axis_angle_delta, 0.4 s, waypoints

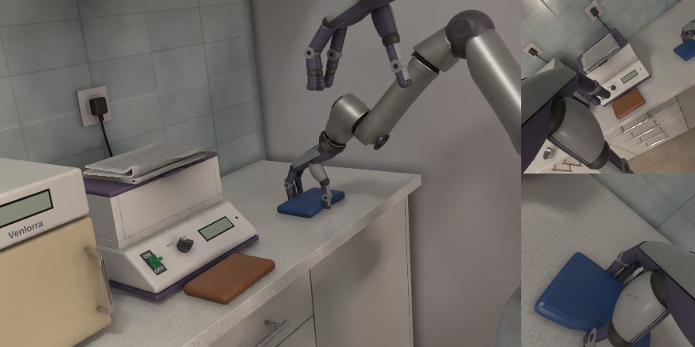R 575 -392 896, 1 -1 -100, 96 -27 1, 82, tips 17 2 137, 27 101 138, 6 101 138, -16 101 134. L 318 47 1249, 0 0 -100, -98 19 0, 106, tips 17 12 136, 28 -115 137, 5 -116 138, -18 -116 134. Camera 104 892 1368, 40 -87 -27, -91 -39 -10

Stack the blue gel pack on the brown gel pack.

right position: 0.0 0.0 0.0; gripper: 4.9; thumb: 0.0 1.7 0.0; index: -0.2 -1.8 0.0; middle: 0.0 -1.9 0.0; ring: 0.2 -1.9 0.0
